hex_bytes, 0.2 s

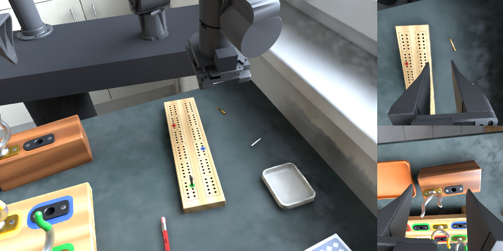R -344 234 441, 2 100 -4, 99 -2 14, 75. L 9 315 488, -6 98 19, 97 1 22, 30. Camera 425, -6 67 74, 100 9 0

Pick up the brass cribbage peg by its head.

8008008008008008000007C08F696C81E8C478AA3D
